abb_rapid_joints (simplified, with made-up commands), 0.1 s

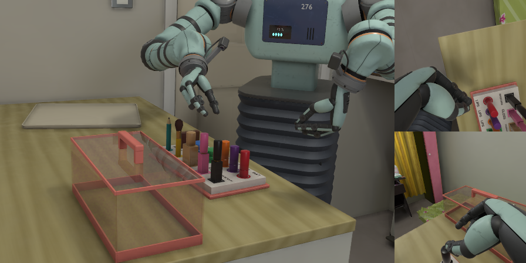R joints 54 36 -39 89 48 -60 104, 641 -71 972, 25 67 -70, 95 -32 3, 14, tips 12 21 105, 13 59 106, 5 37 62. L joints 68 23 -16 48 103 -124 147, 621 116 957, -10 -88 -47, -4 -47 88, 0, tips 10 -34 103, 18 -38 104, 3 -42 105. Torso joints 263. Base. Camera 1553 234 1195, -91 -33 -27, -35 94 4
T_ROB_R: MoveAbsJ [53.6,35.6,-39.2,89.4,48.0,-59.9,104.1], v10, fine, tool0;
T_ROB_R: g_MoveTo 14.3;
T_ROB_R: Set_thumb [12.1,20.7,104.6];
T_ROB_R: Set_index [12.8,58.5,105.6];
T_ROB_R: Set_middle [5.4,36.6,62.3];
T_ROB_L: MoveAbsJ [67.6,22.6,-15.6,48.2,102.5,-123.6,147.2], v10, fine, tool0;
T_ROB_L: g_MoveTo 0.0;
T_ROB_L: Set_thumb [9.7,-34.0,103.2];
T_ROB_L: Set_index [18.2,-38.4,104.2];
T_ROB_L: Set_middle [3.1,-41.7,105.3];
Set_torso [262.8];
Set_base [0.0,0.0,0.0];

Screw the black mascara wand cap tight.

T_ROB_R: MoveAbsJ [53.7,35.4,-39.3,89.3,47.9,-60.0,104.1], v10, fine, tool0;
T_ROB_R: g_MoveTo 15.0;
T_ROB_R: Set_thumb [11.9,20.3,104.6];
T_ROB_R: Set_index [12.7,58.3,105.6];
T_ROB_R: Set_middle [5.4,36.7,62.5];
T_ROB_L: MoveAbsJ [67.5,22.7,-15.6,48.1,102.5,-123.6,147.0], v10, fine, tool0;
T_ROB_L: Set_thumb [10.8,-36.7,102.4];
T_ROB_L: Set_index [18.9,-40.5,104.2];
T_ROB_L: Set_middle [3.4,-40.8,104.4];
Set_base [0.5,2.8,-0.1];
